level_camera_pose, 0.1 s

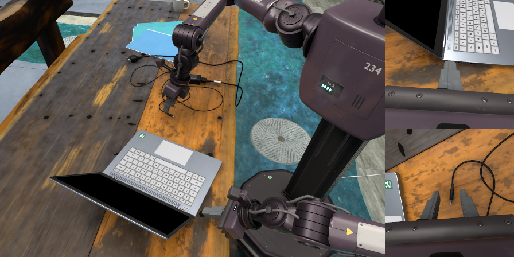R -73 683 749, -31 95 -1, 42 15 90, 36. L 58 688 331, -69 64 33, 43 0 90, 0. Camera 728, 2 73 68, 100 -2 0
R482671437469595499542515590036 L514672333431564533543500590000

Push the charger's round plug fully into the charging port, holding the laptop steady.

R482670437465594501543514589036 L514672333431564533544500590000
